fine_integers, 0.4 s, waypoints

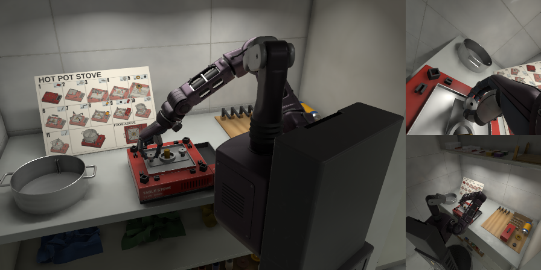R 471 38 89, 0 0 -100, 59 81 0, 20, tips 12 23 104, 20 56 105, 5 56 105, -9 35 48, -18 35 44. Base. Camera -339 466 643, 69 -55 -47, -62 -79 1
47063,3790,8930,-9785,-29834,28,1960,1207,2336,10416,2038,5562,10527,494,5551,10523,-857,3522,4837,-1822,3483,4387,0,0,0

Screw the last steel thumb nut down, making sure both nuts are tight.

47089,3710,8929,-19360,-24658,50,386,1530,3916,9889,1882,4688,10191,499,4771,10207,-866,3582,4758,-1805,3521,4304,1,-8,-4
